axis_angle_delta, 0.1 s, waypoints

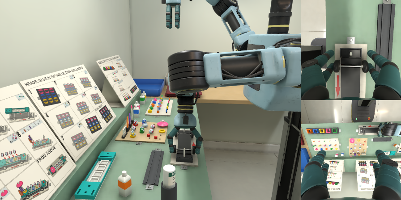R 412 -236 498, 0 0 -100, 0 100 0, 112, tips 19 -66 131, 19 66 131, -19 66 131, -19 -66 131. L 344 74 46, -1 31 -95, 100 2 0, 76, tips 19 46 131, 19 -47 131, -19 -47 131, -19 47 131. Base. Camera 345 814 450, 16 -95 -28, -99 -16 -1

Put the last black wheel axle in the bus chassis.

right position: 0.0 0.0 0.0
left position: 0.0 0.0 -0.6; rotation: 0.00 0.99 -0.15 0.4; thumb: 0.0 0.0 0.0; index: 0.0 0.0 0.1; middle: 0.0 0.7 0.0; ring: 0.0 -0.8 0.0
base: 0.0 -0.1 0.0
